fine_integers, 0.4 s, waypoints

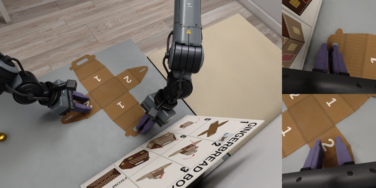R 442 -220 20, 16 65 -74, 97 -23 1, 30. L 604 -86 17, 10 -49 -87, -98 -20 0, 11. Base. Camera 775 -294 681, -37 35 -86, 49 86 13
44186,-22041,1953,-20274,-16002,-7827,3045,60396,-8644,1738,21309,-17426,5686,1111,0,0,0

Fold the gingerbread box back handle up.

44003,-22051,1683,-20303,-16023,-7775,3046,60090,-8716,2393,21494,-17870,6434,955,1,-4,-1
